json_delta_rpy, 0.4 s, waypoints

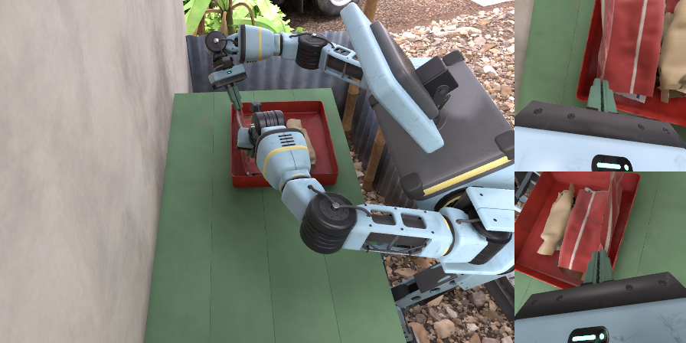R 581 -362 109, -30 62 -73, 89 45 2, 2. L 549 -142 110, 19 -45 -87, -98 0 -22, 2. Base. Camera 583 736 974, -4 -68 -73, -100 6 0

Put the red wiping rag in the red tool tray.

{"right": {"position": {"x": -44.5, "y": -0.3, "z": -24.1}, "rotation": {"roll": -2.8, "pitch": -1.2, "yaw": 26.5}, "grip": 0.00}, "left": {"position": {"x": -45.4, "y": -2.1, "z": -28.6}, "rotation": {"roll": 5.3, "pitch": -6.3, "yaw": 1.0}, "grip": 0.01}, "base": {"forward": -0.1, "left": 0.0, "turn_left": 0.0}}
